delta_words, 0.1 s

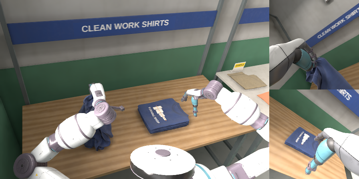R 424 948 1054, 0 100 0, -34 0 94, 119, tips 21 -14 152, 30 130 154, 6 130 155. L -163 829 983, -31 70 64, 30 71 -64, 1, tips 20 -46 152, 31 -67 154, 6 -68 155. Base. Camera 1262, 5 62 78, 100 -8 0

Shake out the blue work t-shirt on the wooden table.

R right 0 L left 7 down 43 away 27 tipnear 2 tipright 1 close 1t505472488i497519491m501510495 B500500500
